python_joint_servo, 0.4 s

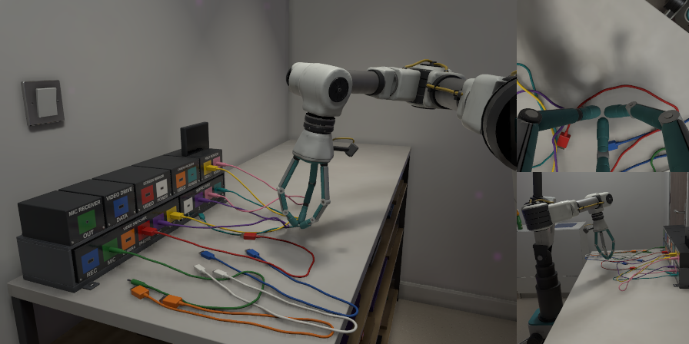R joints 108 72 -93 127 -92 88 142, 437 -257 64, 17 -1 -99, -4 100 -2, 6, tips 0 -10 198, 8 4 197, -8 4 198. Torso joints 246. Base. Camera 199 548 393, 37 -89 -25, -93 -38 -1
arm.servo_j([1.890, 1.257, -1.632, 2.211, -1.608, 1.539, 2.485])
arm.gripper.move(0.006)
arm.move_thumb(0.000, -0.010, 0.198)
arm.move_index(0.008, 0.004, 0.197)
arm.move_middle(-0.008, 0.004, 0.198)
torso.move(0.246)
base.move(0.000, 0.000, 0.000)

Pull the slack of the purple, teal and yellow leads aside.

arm.servo_j([1.875, 1.091, -1.636, 1.865, -1.642, 1.550, 2.536])
arm.gripper.move(0.015)
arm.move_thumb(0.000, -0.014, 0.200)
arm.move_index(0.012, 0.007, 0.199)
arm.move_middle(-0.013, 0.007, 0.200)
